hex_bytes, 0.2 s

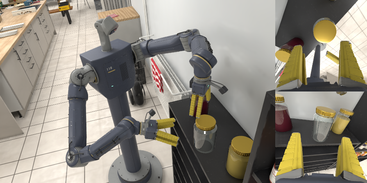R 85 780 731, 97 23 -3, 0 -9 -100, 110. L 199 663 757, -1 100 1, -54 0 -84, 104. Camera 1910, -8 58 81, 99 13 0

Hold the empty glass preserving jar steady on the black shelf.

7C482C95E8138558B000291089E8C98137FA79B0E3
